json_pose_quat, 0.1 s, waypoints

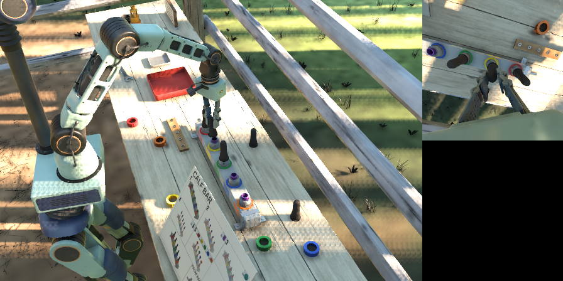R 513 161 184, -1 0 -100, -61 79 1, 24. Base. Camera 309 -1188 1268, 11 75 -65, 98 -19 -5
{"arm": {"position": [0.513, 0.161, 0.184], "rotation": [0.004, 0.324, -0.946, -0.001], "gripper": 0.024}, "base": [0.000, 0.000, 0.000]}

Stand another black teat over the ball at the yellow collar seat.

{"arm": {"position": [0.518, 0.159, 0.181], "rotation": [0.001, 0.324, -0.946, -0.001]}}
